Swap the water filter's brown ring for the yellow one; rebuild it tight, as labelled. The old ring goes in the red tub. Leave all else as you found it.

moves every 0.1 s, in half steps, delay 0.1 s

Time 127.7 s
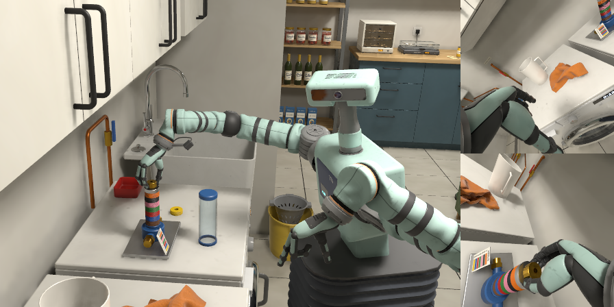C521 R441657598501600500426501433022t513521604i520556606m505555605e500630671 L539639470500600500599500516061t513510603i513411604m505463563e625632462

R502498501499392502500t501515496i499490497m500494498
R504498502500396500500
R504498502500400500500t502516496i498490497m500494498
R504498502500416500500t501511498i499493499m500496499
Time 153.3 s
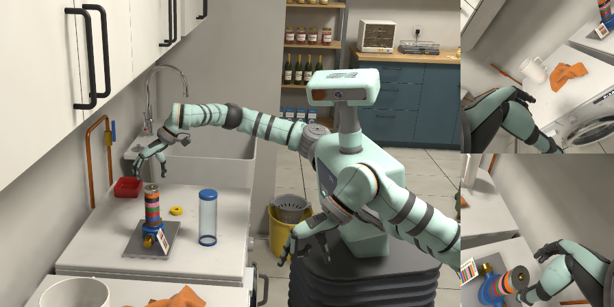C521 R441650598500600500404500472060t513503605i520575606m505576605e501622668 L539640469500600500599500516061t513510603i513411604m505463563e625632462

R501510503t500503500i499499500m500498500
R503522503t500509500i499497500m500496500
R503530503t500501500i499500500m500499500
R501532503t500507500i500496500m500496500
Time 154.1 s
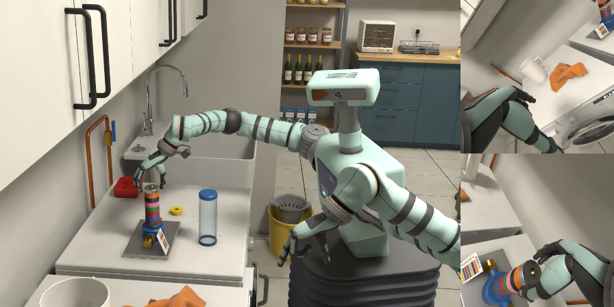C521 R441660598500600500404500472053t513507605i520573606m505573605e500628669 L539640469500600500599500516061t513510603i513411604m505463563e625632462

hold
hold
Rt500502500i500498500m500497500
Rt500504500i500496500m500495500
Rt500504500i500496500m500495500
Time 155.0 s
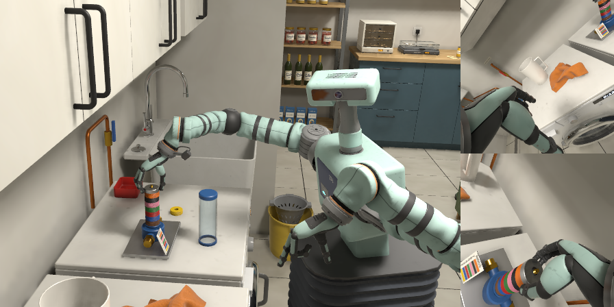C521 R441661598500600500404500472042t513511605i520566606m505565605e500628669 L539640469500600500599500516061t513510603i513411604m505463563e625632462

Rt500499500i500494500m500499500
Ri500497500m500501500
Rt500507499m500497499
Rt501514498i499495499m500494498
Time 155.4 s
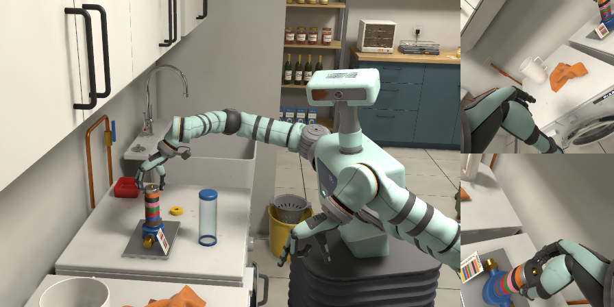C521 R441661598500600500404500472040t513510605i520563606m505564605e500628669 L539640469500600500599500516061t513510603i513411604m505463563e625632462

Rt501511499i500497499m500495499
Rt501511499i500495499m500495499
hold
Rt501513498i499493499m500493499
hold
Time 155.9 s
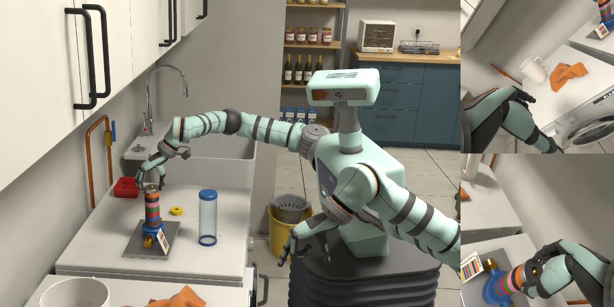C521 R441661598500600500404500472037t513513605i520563605m505563605e500628669 L539640469500600500599500516061t513510603i513411604m505463563e625632462

Ri499492499m500493498
Rt501514498m500493498
Le482518492
Rm500493498 Le467538486
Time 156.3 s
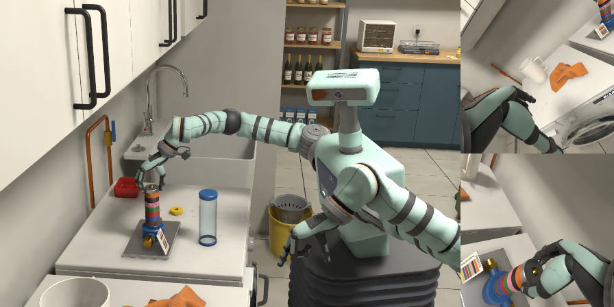C521 R441661598500600500404500472036t513513605i520562606m505562605e500628669 L539640469500600500599500517061t513510603i513411604m505463563e625632462

Rt501515497 Le463548484
Le456546486
Rt501516497i499492498m500492498e499500497 Le455544488
Le452542491
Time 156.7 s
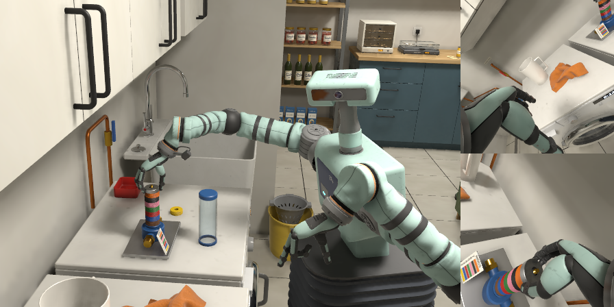C521 R441661598500600500404500472036t513513604i520562606m505562605e500628670 L539640469500600500599500516061t513510603i513411604m505463563e615644459

L504496502e453540493
Le452538495
Rt502517497 Le451532497
Ri499491499 Le451532499
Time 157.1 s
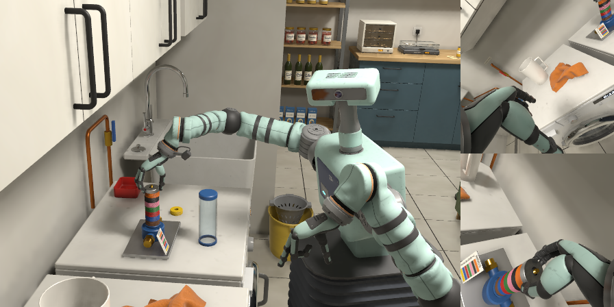C521 R441661598500600500404500472036t513514604i520562605m505562605e500627670 L539640469500600500599500516061t513510603i513411604m505463563e607651458

Le454526500
hold
hold
hold
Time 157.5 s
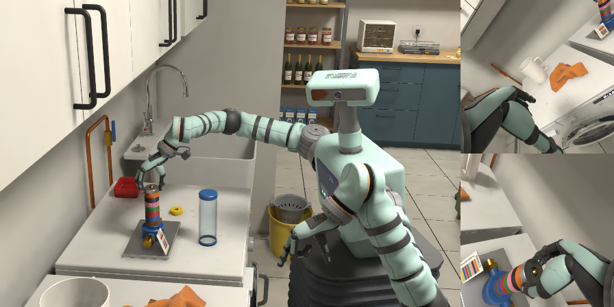C521 R441661598500600500404500472036t513513605i520562606m505562605e500627670 L539640469500600500599500516061t513510603i513411604m505463563e600656458

R502488501 L495500511502500501500t500495501i500505501
R502478501 L485502520506498500500t500489501i500511501
R503462503 L473506534512498503500t500492501i500508501e487496499
R507450505500502500500 L459512550516498504500t500495500i500506500e487494499
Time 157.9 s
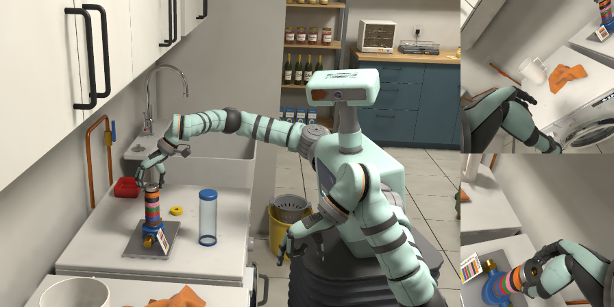C521 R441658598500600500404500472036t513513605i520562606m505562605e500627669 L536640472500600503599499517049t513503605i513419605m505463563e598656458

R521452517500504500500 L448516563520498504500t500499500i500502500e484490497
R539462532500506500500 L440518570524498506500t500485501i500516501m500500499
R558480548500508500500 L437518573526496506500t500498500i500501500m499500500
R567494557500510500500 L436518575525496508500t500488500i500512500m500500499
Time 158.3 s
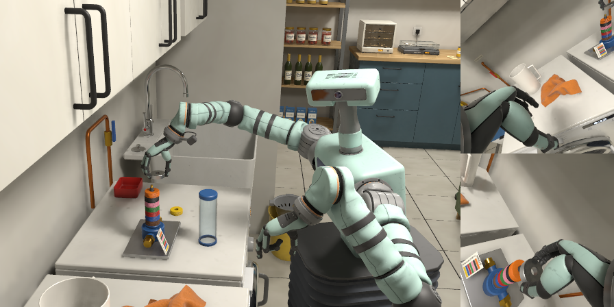C521 R449649604500600500403500476036t513513605i520562606m505562605e504620676 L522645488497598521598499520034t513494605i513430606m505463562e592654457

R568514555500510500500 L436520575525498508500t500504499i500494499m500500501e440526509
R562532550501510498500 L436520575527498507500e431536514
R552554541501508498500 L434520574527496507500e429540520
R544574534501506498500 L434520574525496508500e428544526
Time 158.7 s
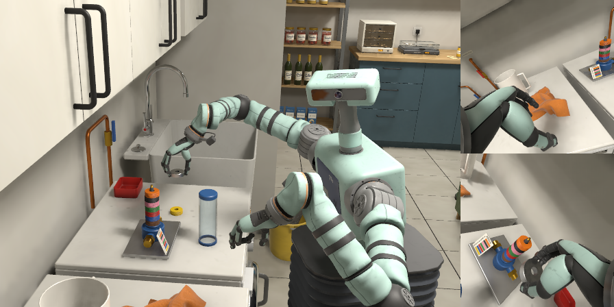C521 R461655613499600500401499483036t513513605i520562606m505562605e509619686 L509650503493593537598499522039t513496605i513426605m505463563e582657459

R539582532499506497500 L437520573525496508500e430550533
R537582531499506497500 L437520573525496508500m500500499e431554540
R540582530500506500500 L437520573525498508500e433558550
R538582529500506500500 L436522575525498508500e436562560
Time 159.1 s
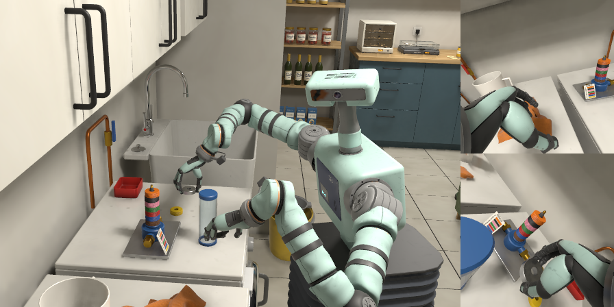C521 R470676620500600500401500488036t513513605i520562606m505562605e514627696 L493655521487583554597499524041t513498604i513424605m505463562e564669468

R533580525 L437522573525496508500e440562566
R528578521501504498500 L437522573525496508500e447560569
R518572514 L437522573525496508500e453558576
R508566506 L437520573525496508500e459556582
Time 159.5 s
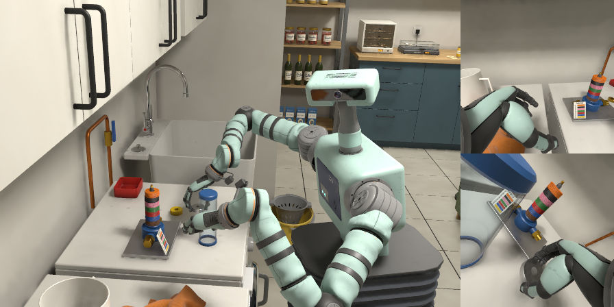C521 R476694625500600500400500491036t513513605i520562606m505562605e516636699 L478660538482571568597499526041t513498604i513424605m505463562e552681483

R504554502 L437522573525496508500
R504540500 L437522573525496508500
R503522499 L437522573524494510500
R502510501 L437524573524494510500
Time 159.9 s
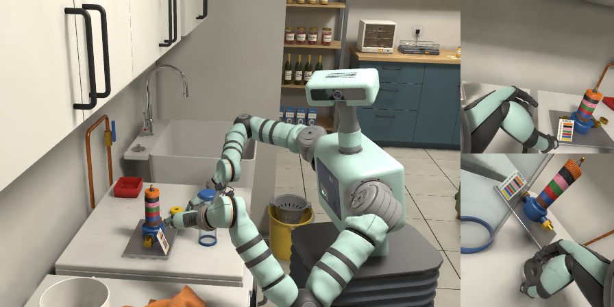C521 R476703625501600500400501491036t513513605i520562606m505562605e516641699 L466664552478558578596499528041t513498604i513424605m505463562e547689496

R502504501 L441526573523496507500
L445526568521496507500
L454528563515496506500
L465530557509498504500
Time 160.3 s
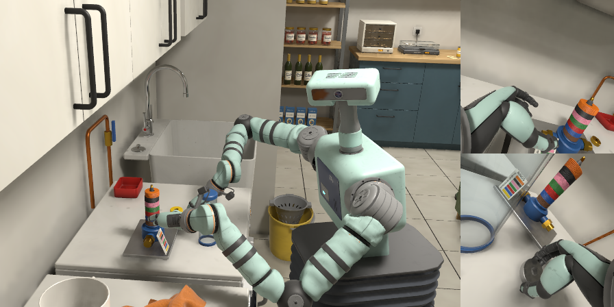C521 R476703625500600499400500491036t513513605i520562606m505562605e516642699 L452670570473543586595500531041t513498604i513424605m505463562e542694515

L476532553e493502527
L482532547e492498514
L487528540e492496510
L490524535e491492505
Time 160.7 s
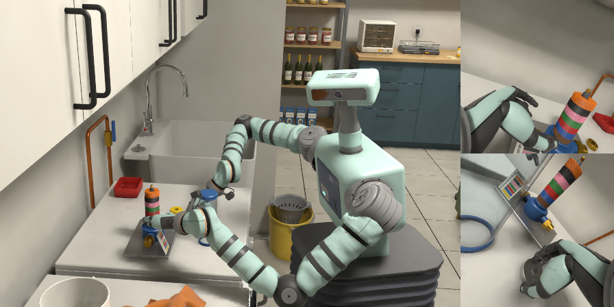C521 R476703625500600499400500491036t513513605i520562606m505562605e516642699 L447678580472541587595500531041t513498604i513424605m505463562e541694519

L492516525e494494504
L496508514e496498505
L500504506e498500504
Le499498502
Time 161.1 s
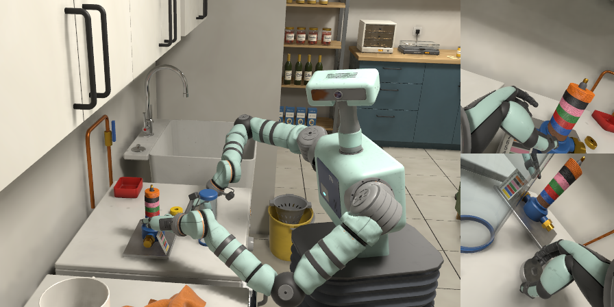C521 R476703625500600499400500491036t513513605i520562606m505562605e516642699 L446681584472541587595500531041t513498604i513424605m505463562e540694520

hold
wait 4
L501494498
hold
hold
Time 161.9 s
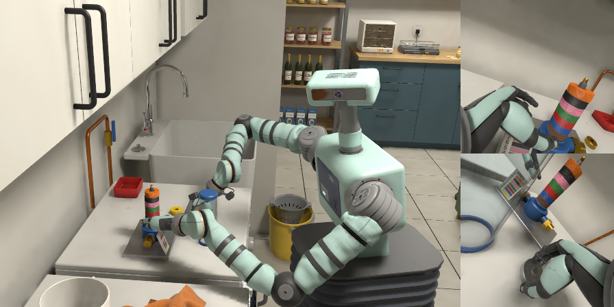C521 R476703625500600499400500491036t513513605i520562606m505562605e516642699 L446681584472541587595500531041t513498604i513424605m505463562e540694520

L502496501
hold
Rt500513498i499493499m500494499 Lt500497500i500502500
Rt500504500i499498500m500498500 L500500504t500494500i500506500e497496497
R502502501t500499500i500501500m500501500 L498502510t500498500i500502500e493492495
R502500501t500499500i500502500m500502500 L494506519e488488497
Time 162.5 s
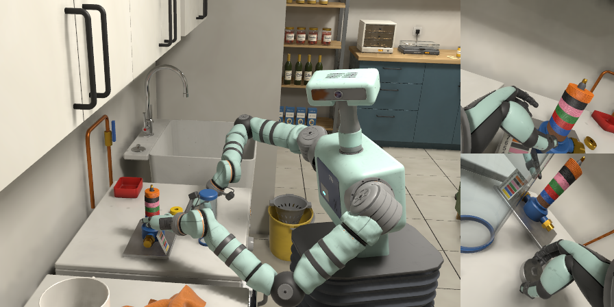C521 R476703625500600499400500491036t513513605i520562606m505562605e516642699 L446680585472541587595500531038t513495604i513426605m505463562e539693520

R502498501t500499500i500503500m500503500 L489510530e484484502
R500490500t500498500i500503500m500503500 L490510535e482482507
R500478500t500495500i500508500m500507500 L491508533e486484513
R503460499t500490500i500512500m500511500 L492504529e484484513
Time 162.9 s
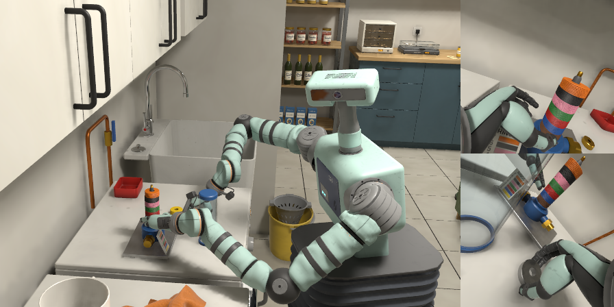C521 R476703625500600500400500491041t513510605i520564606m505564605e516642699 L444683591472541587595500531037t513495604i513427605m505463562e536690521

R503446499t500493500m500510500 L495500526e484480506
R501438498497502501500t500497500m500506500 L497498518e487482501
R494440498496504500500 L499498508e490486498
R482450497490506498500 L501498503e494492498
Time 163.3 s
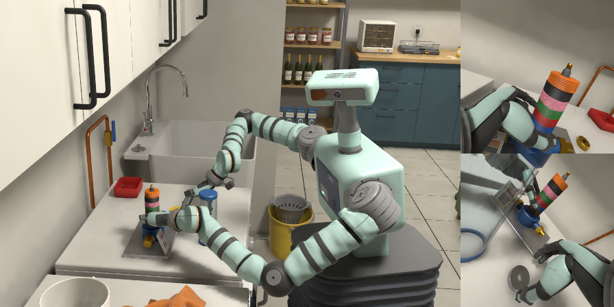C521 R476693625500600499400500492060t513502605i520575606m505575605e517635700 L442684597472541587595500531037t513495604i513427605m505463562e533687523

R467460495483510499500 Lt500498500i500504500e498496499
R459468494476514501500 Lt500495500i500506500
R454474496472516499500 Li500506500
R450476494471516501500 Lt500496500i500506500
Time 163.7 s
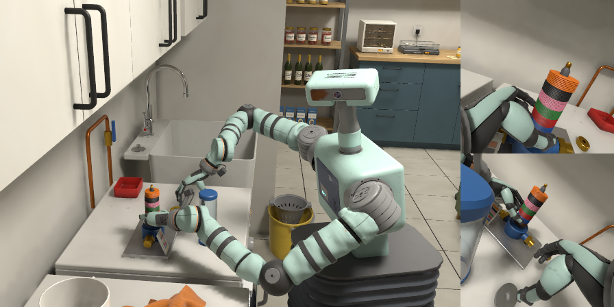C521 R469684624500599486400500499060t513503605i520576606m505575605e518632701 L441684597472541587595500531034t513493604i513430605m505463562e533686522

R450478494471516503500 Lt500496500i500505500
R452478495471516503500 Lt500496500i500505500
R452476495472516504500e495506496 Lt500501500i500499500
R455478494474516504500e492508492 Lt500494500i500506500
